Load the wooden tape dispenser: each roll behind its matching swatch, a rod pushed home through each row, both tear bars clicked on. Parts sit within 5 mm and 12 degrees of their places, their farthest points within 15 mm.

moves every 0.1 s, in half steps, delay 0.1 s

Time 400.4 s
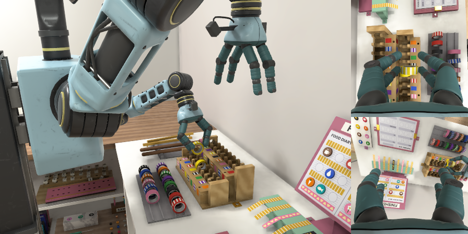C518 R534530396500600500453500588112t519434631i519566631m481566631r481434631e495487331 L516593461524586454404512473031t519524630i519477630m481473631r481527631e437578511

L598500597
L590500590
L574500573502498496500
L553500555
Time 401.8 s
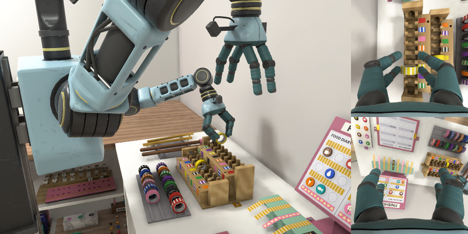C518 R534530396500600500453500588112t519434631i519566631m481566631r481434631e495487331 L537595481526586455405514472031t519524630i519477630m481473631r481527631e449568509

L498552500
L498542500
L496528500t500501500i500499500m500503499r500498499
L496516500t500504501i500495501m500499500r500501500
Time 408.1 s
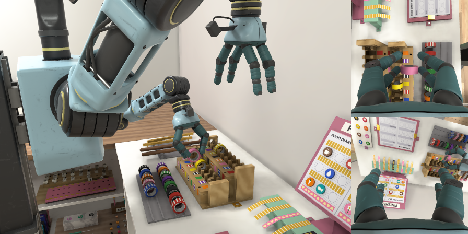C518 R534530396500600500453500588112t519434631i519566631m481566631r481434631e495487331 L513594447523586454404511473030t519523630i519478630m481473631r481527631e440580506

L630498552502496496500
L622500549
L599500541
L574502531
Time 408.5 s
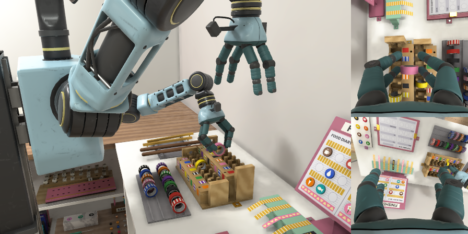C518 R534530396500600500453500588112t519434631i519566631m481566631r481434631e495487331 L534593455524586455404512473030t519523630i519478630m481473631r481527631e452572502

L542502520502498496500
hold
L506500505
hold
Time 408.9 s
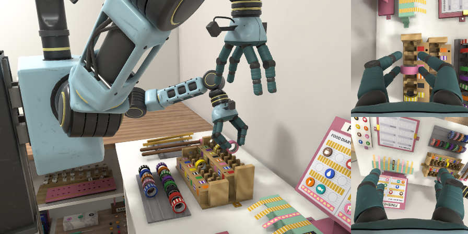C518 R534530396500600500453500588112t519434631i519566631m481566631r481434631e495487331 L544593459525586455405513472030t519523630i519478630m481473631r481527631e458567498

hold
L498500502
L498502502
L498516504
L498532504498500498500
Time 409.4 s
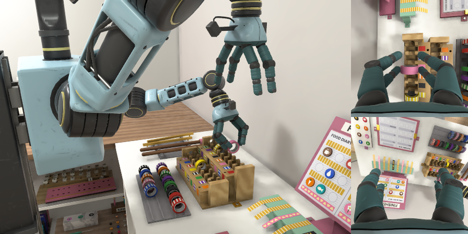C518 R534530396500600500453500588112t519434631i519566631m481566631r481434631e495487331 L544593459525586456405514472030t519523630i519478630m481473631r481527631e458566498

L498548504
L498554502
L496550502
L496540500
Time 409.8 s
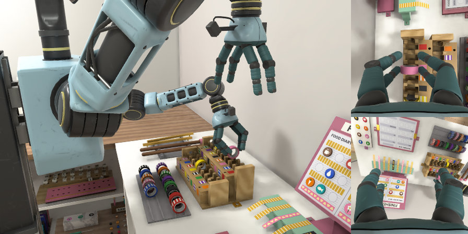C518 R534530396500600500453500588112t519434631i519566631m481566631r481434631e495487331 L544599460526586455405514472030t519523630i519478630m481473631r481527631e456569498

L496526500t500502500i500498500m500503499r500498499
L498514502t500505501i500495501m500499500r500501500
Lt500506501i500492501m500497500r500503500
Lt500505501
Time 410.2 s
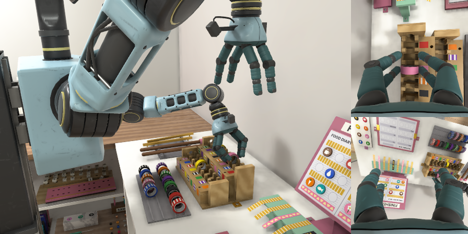C518 R534530396500600500453500588112t519434631i519566631m481566631r481434631e495487331 L544605459526585455405514472033t519525630i519477630m481473631r481528631e455571497

L496500500
hold
hold
hold
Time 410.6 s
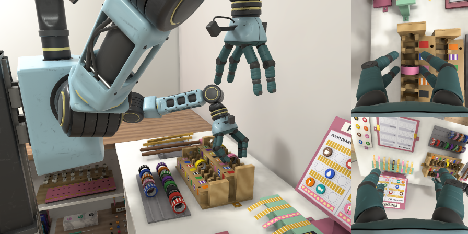C518 R534530396500600500453500588112t519434631i519566631m481566631r481434631e495487331 L544605459526585455405514472044t519530631i519470631m481470631r481530631e455571497

L496482502
L490462499
L474438496500498500500
L453426490e485496529
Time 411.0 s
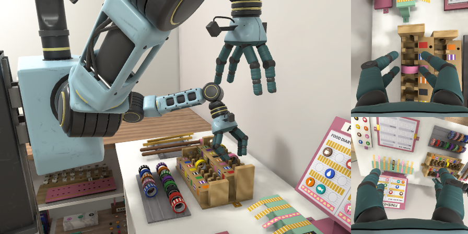C518 R534530396500600500453500588112t519434631i519566631m481566631r481434631e495487331 L544602459526585455405514472044t519530631i519470631m481470631r481530631e455571498

L419440481e464514539
L390462474500498502500
L368484470500496502500
L360496468
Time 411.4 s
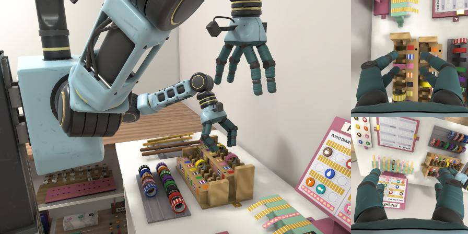C518 R534530396500600500453500588112t519434631i519566631m481566631r481434631e495487331 L532593456527586456406515470044t519530631i519470631m481470631r481530631e451572503

L356504467498496504500
L356510465t500502500i500498500m500498501r500502501
L360524466497496506500
L362538468497494506500m500498500r500502500
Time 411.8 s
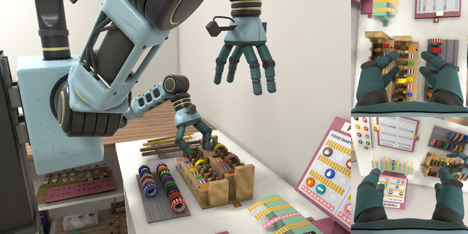C518 R534530396500600500453500588112t519434631i519566631m481566631r481434631e495487331 L510594451528585456406514468045t519531631i519469631m481469631r481531631e437580509

L368554468497492506500
L374566469497492506500
L382572472497492506500
L394570475497494506500
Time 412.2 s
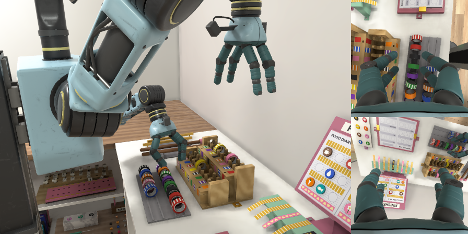C518 R534530396500600500453500588112t519434631i519566631m481566631r481434631e495487331 L491602447528586457408512463047t519532631i519468631m481468631r481532631e422586512

L414558478500494504500
L435544484500496504500
L461526491
hold
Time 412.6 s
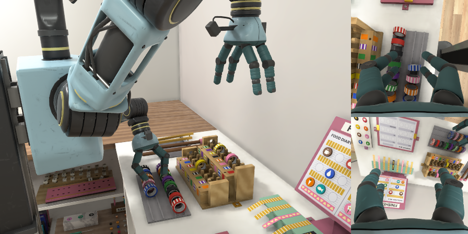C518 R534530396500600500453500588112t519434631i519566631m481566631r481434631e495487331 L478611443528586457409510460047t519532631i519468631m481468631r481532631e407588513

L490504497
hold
hold
hold
L500512500498500504500
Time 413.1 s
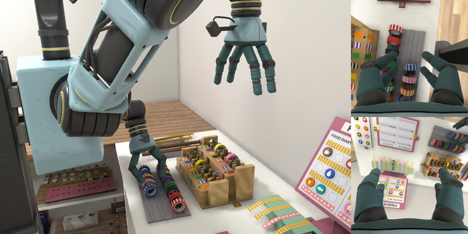C518 R534530396500600500453500588112t519434631i519566631m481566631r481434631e495487331 L476612443527586457409509460047t519532631i519468631m481468631r481532631e405588513

L500528500497500508500
L500542500495500512500
L500550500495498514500
L500546500495498512500
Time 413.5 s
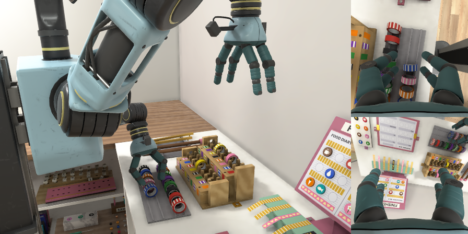C518 R534530396500600500453500588112t519434631i519566631m481566631r481434631e495487331 L476616443524586456408505460047t519532631i519468631m481468631r481532631e405589512

L498540500t500495500i500505500m500505500r500495500
L498526500
L498516500t500495500i500505500m500505500
Lt500495500i500505500m500505500r500495500
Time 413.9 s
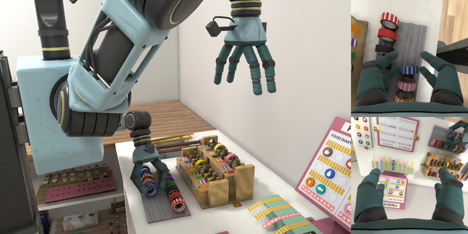C518 R534530396500600500453500588112t519434631i519566631m481566631r481434631e495487331 L476622443520587454409500459042t519529631i519471631m481471631r481529631e404589511

Li500504500m500505500r500499500
Lt500497499i500505499m500505499r500495499
hold
hold
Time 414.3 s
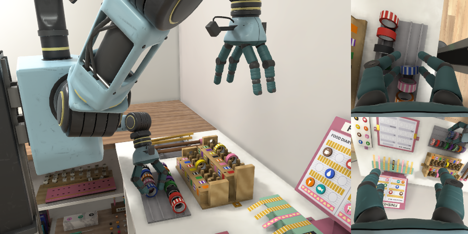C518 R534530396500600500453500588112t519434631i519566631m481566631r481434631e495487331 L476623443520587454409500459031t519524631i519476631m481473631r481528631e404589511

L498482500
L500462500
L508428501500502498500
L524406504
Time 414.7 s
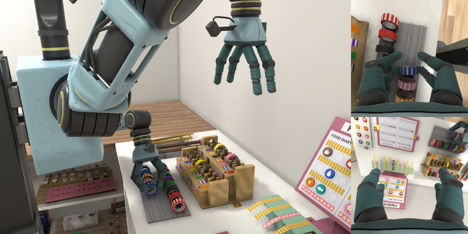C518 R534530396500600500453500588112t519434631i519566631m481566631r481434631e495487331 L476620443520587454409500459029t519523630i519478630m481473631r481527631e404589511

L552398507502506496500
L581404511503508492500
L605414513503510490500
L619422514503510488500
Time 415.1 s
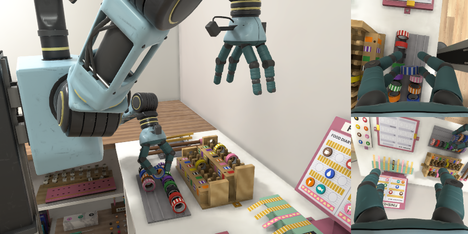C518 R534530396500600500453500588112t519434631i519566631m481566631r481434631e495487331 L485605444521587455407503462029t519523630i519478630m481473631r481527631e415588511

L627434515503510488500
L631446518503508488500
L637462518503506490500
L641476520503504492500
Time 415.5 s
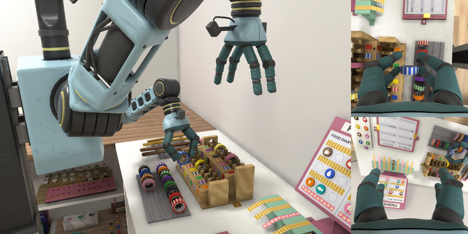C518 R534530396500600500453500588112t519434631i519566631m481566631r481434631e495487331 L505595447523586455406508467029t519523630i519478630m481473631r481527631e433584508

L643488521503504492500
L643494521503504492500
L637498520
L627500517503502492500
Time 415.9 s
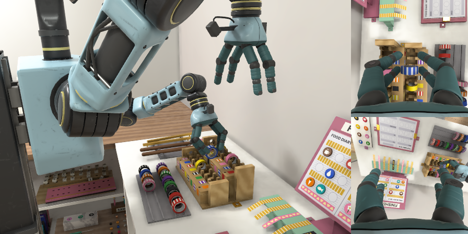C518 R534530396500600500453500588112t519434631i519566631m481566631r481434631e495487331 L528593450524586455405511470029t519523630i519478630m481473631r481527631e448576503

L603500515
L577500513
L545500510500500496500
hold
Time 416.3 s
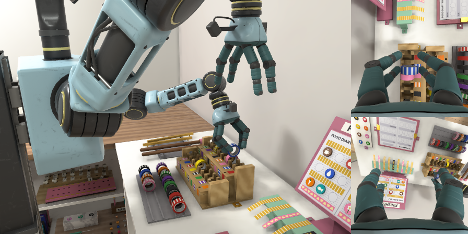C518 R534530396500600500453500588112t519434631i519566631m481566631r481434631e495487331 L544593452525586455405513472029t519523630i519478630m481473631r481527631e458567496

hold
hold
hold
hold
L500516502502500498500
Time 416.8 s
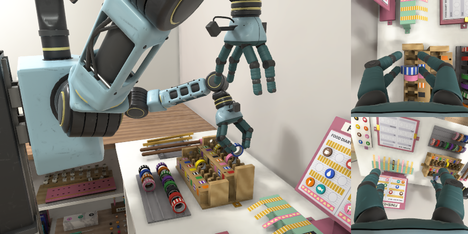C518 R534530396500600500453500588112t519434631i519566631m481566631r481434631e495487331 L546593452526586455405513472029t519523630i519478630m481473631r481527631e460566495

L500532502
L498550502
L498556502
L498552502
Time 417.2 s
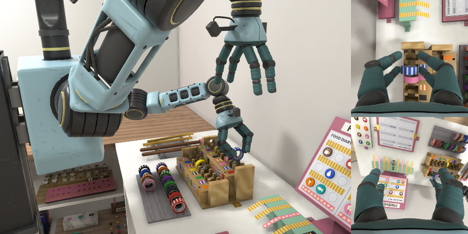C518 R534530396500600500453500588112t519434631i519566631m481566631r481434631e495487331 L546598452526586456405514472029t519523630i519478630m481473631r481527631e459567494

L498542502
L496526500t500502500i500498500m500502499r500497499
L496514500t500505501i500494501m500499500r500501500
Lt500506501i500492501m500497500r500503500
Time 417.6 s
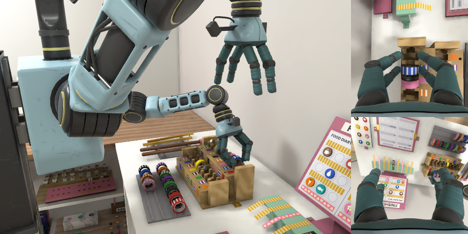C518 R534530396500600500453500588112t519434631i519566631m481566631r481434631e495487331 L546605452526586456405514472031t519524630i519477630m481473631r481527631e458570493

Lt500505500m500497500
Lt500503500
hold
hold
hold
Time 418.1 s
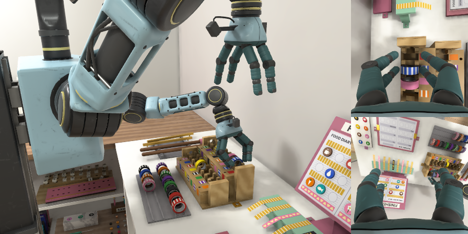C518 R534530396500600500453500588112t519434631i519566631m481566631r481434631e495487331 L546605452526586456405514472044t519530631i519470631m481470631r481530631e458570493

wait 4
L494480501
L488462499
L470438499
L446426497
L412440496e459520551
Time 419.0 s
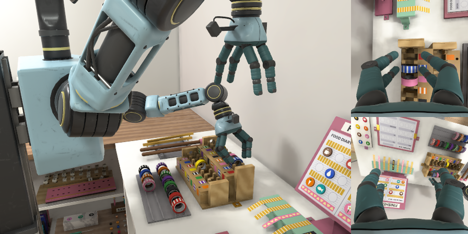C518 R534530396500600500453500588112t519434631i519566631m481566631r481434631e495487331 L545601452526586456405514472044t519530631i519470631m481470631r481530631e458570494

L382462498500502502500
L361486500
L352496499
L348504499498502504500
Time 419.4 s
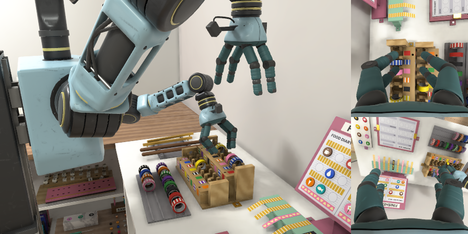C518 R534530396500600500453500588112t519434631i519566631m481566631r481434631e495487331 L530593452527586456405515472044t519530631i519470631m481470631r481530631e450574503

L348510499t500502500i500498500m500499500r500502500
L350524499497502506500
L356538499499504506500
L362554498499504506500m500499500
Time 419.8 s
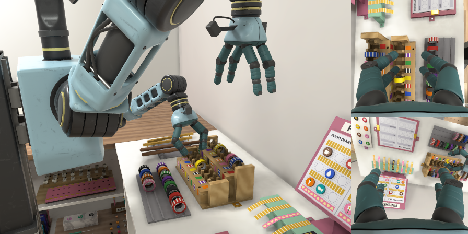C518 R534530396500600500453500588112t519434631i519566631m481566631r481434631e495487331 L507594452526586456405514472046t519531631i519469631m481469631r481531631e434581510

L368566498499504506500
L374572499497504506500
L384572498497504506500
L404560498
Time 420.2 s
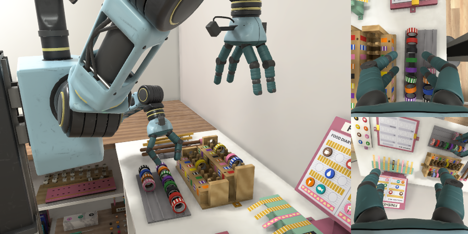C518 R534530396500600500453500588112t519434631i519566631m481566631r481434631e495487331 L487603452524586455404512473047t519532631i519469631m481469631r481532631e415585515

L428544498500502504500
L456526500
hold
hold
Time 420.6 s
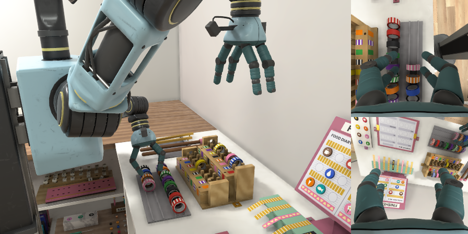C518 R534530396500600500453500588112t519434631i519566631m481566631r481434631e495487331 L474611451522586454404510474047t519532631i519469631m481469631r481532631e401584518

hold
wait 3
L500500498
L500502498
hold
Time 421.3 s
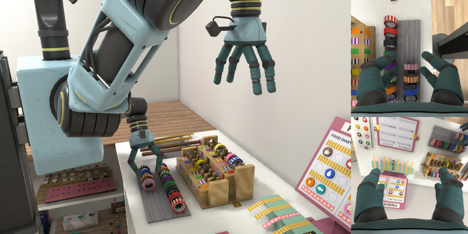C518 R534530396500600500453500588112t519434631i519566631m481566631r481434631e495487331 L473612451521586454404510474047t519532631i519469631m481469631r481532631e400584518

hold
hold
L498512500500500502500
L498526500
L496542498498502502500
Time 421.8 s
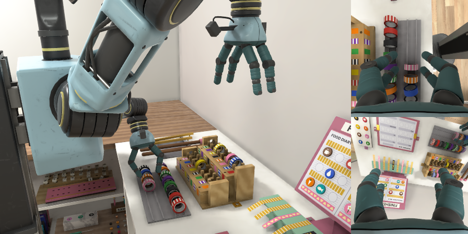C518 R534530396500600500453500588112t519434631i519566631m481566631r481434631e495487331 L473613451521586454404510474047t519532631i519469631m481469631r481532631e400584518

L496550498
L496546498
L496538500t500495500i500505500m500505500r500495500
L498526500
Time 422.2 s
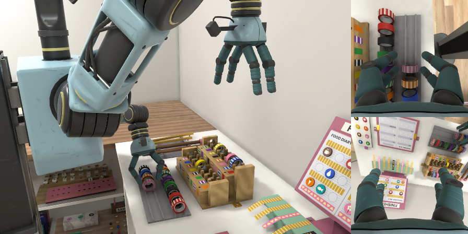C518 R534530396500600500453500588112t519434631i519566631m481566631r481434631e495487331 L473620451520586453404508475047t519532631i519469631m481468631r481532631e398585517

Lt500495500i500505500
Lt500495500i500505500m500505500r500496500
L498502500t500496500i500504500m500500501r500499500
Lt500498499i500505498m500505499r500495499
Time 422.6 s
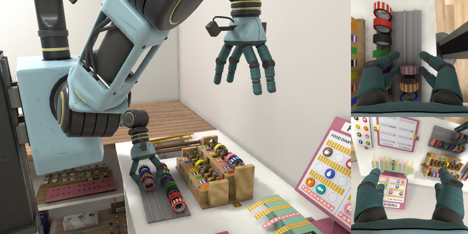C518 R534530396500600500453500588112t519434631i519566631m481566631r481434631e495487331 L473623451520586453404508475037t519526631i519474631m481472631r481528631e397585516

Lt500499499i500504499
Lt500497499i500505498m500508498r500493499
Li500503500m500507499
L498498500t500498500
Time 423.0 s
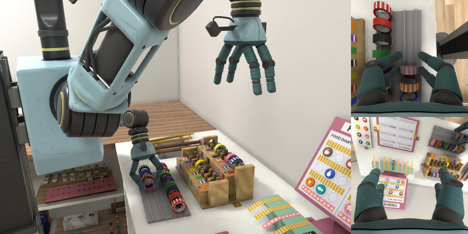C518 R534530396500600500453500588112t519434631i519566631m481566631r481434631e495487331 L473623451520586453404508475029t519523630i519478630m481473631r481527631e397585516

L498482500i500501500
L500462502
L509430509500500498500
L520410522503500494500
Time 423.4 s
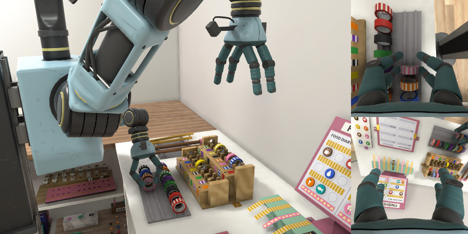C518 R534530396500600500453500588112t519434631i519566631m481566631r481434631e495487331 L473621451520586453404508475025t519521630i519480630m481473631r481527631e398585517

L546410548505500486500
L568426572506498480500
L584444590506498476500
L592456598506496474500
